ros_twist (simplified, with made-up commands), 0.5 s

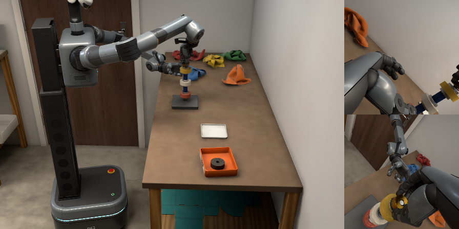R 580 -167 238, 1 0 -100, -5 100 0, 25, tips 17 26 124, 25 67 125, 6 68 124, -13 40 61. L 574 -12 126, 7 -100 0, -100 -7 0, 68, tips 16 -4 123, 27 -89 125, 6 -89 124, -13 -41 66. Camera 189 -1934 934, 16 86 -48, 98 -18 0

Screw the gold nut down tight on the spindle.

right_twist: {linear: {x: 0.000, y: 0.002, z: -0.002}, angular: {x: 0.01, y: 0.01, z: -1.76}}
right_gripper: {position: 0.010}
right_thumb: {thumb_x: 0.001, thumb_y: 0.009, thumb_z: -0.004}
right_index: {index_x: 0.000, index_y: -0.005, index_z: -0.002}
right_middle: {middle_x: 0.000, middle_y: -0.005, middle_z: -0.003}
right_ring: {ring_x: 0.000, ring_y: 0.003, ring_z: -0.005}
left_twist: {linear: {x: 0.000, y: 0.001, z: 0.000}, angular: {x: 0.00, y: 0.00, z: 0.00}}
left_gripper: {position: 0.067}
left_thumb: {thumb_x: 0.000, thumb_y: 0.000, thumb_z: 0.000}
left_index: {index_x: 0.000, index_y: 0.000, index_z: 0.000}
left_middle: {middle_x: 0.000, middle_y: 0.000, middle_z: 0.000}
left_ring: {ring_x: 0.000, ring_y: 0.000, ring_z: 0.000}
